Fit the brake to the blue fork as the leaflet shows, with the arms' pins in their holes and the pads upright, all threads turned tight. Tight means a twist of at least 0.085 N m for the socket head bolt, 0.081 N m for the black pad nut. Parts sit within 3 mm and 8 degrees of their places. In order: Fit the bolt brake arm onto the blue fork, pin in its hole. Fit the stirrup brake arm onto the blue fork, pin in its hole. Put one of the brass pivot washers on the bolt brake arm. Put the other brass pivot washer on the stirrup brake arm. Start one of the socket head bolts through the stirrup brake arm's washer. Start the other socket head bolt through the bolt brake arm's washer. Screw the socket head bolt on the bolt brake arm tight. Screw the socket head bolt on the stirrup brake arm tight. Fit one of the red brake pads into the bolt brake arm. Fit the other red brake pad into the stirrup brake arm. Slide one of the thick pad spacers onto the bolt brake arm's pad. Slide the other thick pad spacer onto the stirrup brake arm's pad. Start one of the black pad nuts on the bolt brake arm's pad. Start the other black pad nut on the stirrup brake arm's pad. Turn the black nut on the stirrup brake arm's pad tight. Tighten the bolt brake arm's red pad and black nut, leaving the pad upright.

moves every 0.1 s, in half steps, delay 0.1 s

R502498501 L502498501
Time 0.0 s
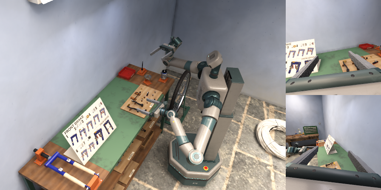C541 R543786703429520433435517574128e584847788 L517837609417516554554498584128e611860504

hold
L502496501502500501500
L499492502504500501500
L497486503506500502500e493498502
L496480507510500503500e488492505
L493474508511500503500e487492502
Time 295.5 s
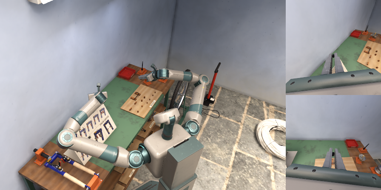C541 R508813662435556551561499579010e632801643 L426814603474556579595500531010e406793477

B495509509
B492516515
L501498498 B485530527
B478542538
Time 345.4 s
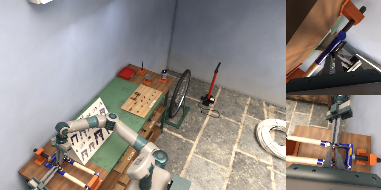C541 R383864485485594470411500545011e464823546 L379866478544500590432434533011e391859343

L506498495557502615500
L505498497564502626500e513552512
L503500497565502630500
L503500497567500631500
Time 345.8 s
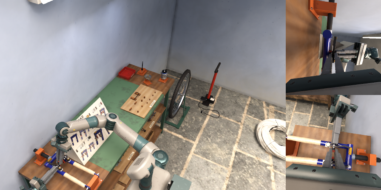C541 R383864485485594470411500545011e464823547 L380866478545500589487401507011e392865344

L502500499568500629500
L501498498566500628500
L500498500564500628500e515548521
L500496500565500630500
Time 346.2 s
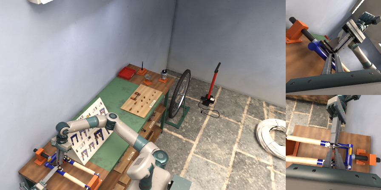C541 R383864485484594470411499545011e464823547 L380866478546500589557423471011e395874346

L502496499566500628500
L504496499566500627500
L504496499566500627500
L504498499562502621500e516540530
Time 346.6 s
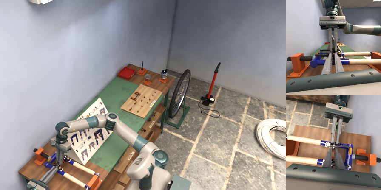C541 R383864485485594470411500545011e464823546 L379865478545500589589498455011e398882349

L504502499542500588500
hold
L504498499506500514500
hold
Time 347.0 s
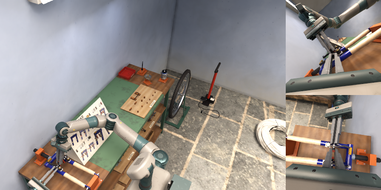C541 R383864485485594470411500545011e464823546 L379866478545500589578549461010e400887352

hold
R502498501499500502510 L504498499500502500510
R502498501499500502508 L504498499500502500509
hold
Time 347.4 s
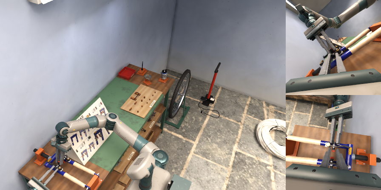C541 R383864485485594470411500545021e464823547 L379865478545500589577550462019e400887353

hold
R504492499
R504472499500502500500
R504448501500508500500
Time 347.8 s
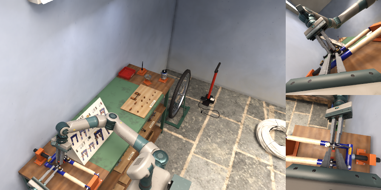C541 R383863485484594470411500545019e464823547 L379865478545500589577551462018e400887353

R508440502501536498500
R510446507502568494500
R516458511502592492500
R517466512502602492503
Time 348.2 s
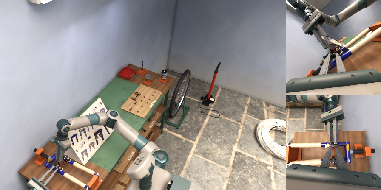C541 R384854486480595475425501566019e466817547 L379865478545500589577551462018e400887353

R517472512502604494500e515446498
R519474514500606494500 L507498496
R521478515497608495500 L499490481
R523480515492610498500 L493478469496502499500
